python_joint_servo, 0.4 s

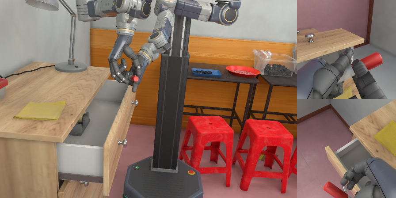R joints 34 89 -81 72 74 -85 108, 621 -170 1099, 6 54 -84, 44 -77 -46, 34, tips 15 22 125, 23 71 126, 6 71 125, -10 40 66, -21 39 60. L joints -71 92 116 68 140 30 -100, 605 -227 1086, 62 -78 2, -25 -17 95, 0, tips 65 -96 79, 23 -42 58, 6 -42 52, -12 -41 47, -30 -43 47. Torso joints 667. Camera 1514 -71 1371, -93 -4 -36, -7 100 6
right.servo_j([0.593, 1.556, -1.418, 1.254, 1.286, -1.477, 1.878])
right.gripper.move(0.034)
right.move_thumb(0.015, 0.022, 0.125)
right.move_index(0.023, 0.071, 0.126)
right.move_middle(0.006, 0.071, 0.125)
right.move_ring(-0.010, 0.040, 0.066)
right.move_little(-0.021, 0.039, 0.060)
left.servo_j([-1.243, 1.613, 2.030, 1.185, 2.443, 0.528, -1.743])
left.gripper.move(0.000)
left.move_thumb(0.065, -0.096, 0.079)
left.move_index(0.023, -0.042, 0.058)
left.move_middle(0.006, -0.042, 0.052)
left.move_ring(-0.012, -0.041, 0.047)
left.move_little(-0.030, -0.043, 0.047)
torso.move(0.667)

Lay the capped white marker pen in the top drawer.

right.servo_j([0.592, 1.553, -1.428, 1.261, 1.280, -1.463, 1.889])
right.move_ring(-0.010, 0.040, 0.065)
right.move_little(-0.021, 0.039, 0.059)
left.servo_j([-1.244, 1.614, 2.031, 1.185, 2.440, 0.528, -1.741])
left.move_thumb(0.065, -0.096, 0.080)
left.move_index(0.022, -0.043, 0.057)
left.move_middle(0.005, -0.045, 0.053)
left.move_ring(-0.012, -0.043, 0.046)
left.move_little(-0.030, -0.044, 0.047)
torso.move(0.666)
